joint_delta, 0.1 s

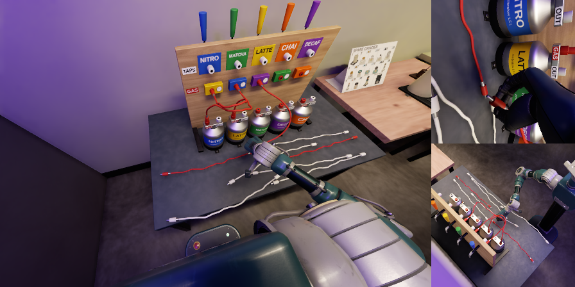R joints -13 49 -13 124 7 -68 0, 416 -325 100, 10 -59 -80, 90 39 -17, 11, tips 16 34 123, 24 60 124, 8 60 124, -10 43 56, -22 41 51. Torso joints 731. Base. Head -16 56. Camera 119 -25 720, 54 -15 -83, -28 -96 0

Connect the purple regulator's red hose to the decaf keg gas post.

R493516519500413501505489t504534482i497483493m498483492r500500500l501500501 B500500500
